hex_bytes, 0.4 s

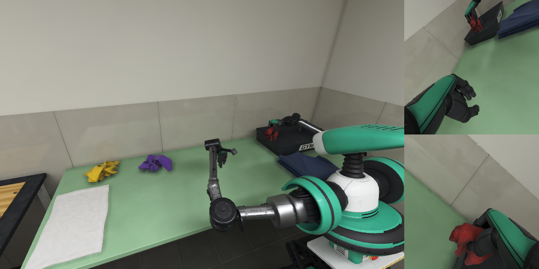R 496 593 1234, -15 95 26, -45 -30 84, 11, tips 7 26 125, 22 51 126, 1 52 128, -12 51 122, -28 49 110. L 117 626 880, 3 100 8, -42 9 -90, 19, tips 15 -30 124, 21 -64 125, 4 -64 126, -13 -64 121, -28 -66 109. Base. Camera 774, 0 45 89, 100 -1 0

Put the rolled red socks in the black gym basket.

800800800800800800FFF800800800800800800800800800800800800800800800800800800800800800CDA80080080080080080080080080080080080080080080086C23B800
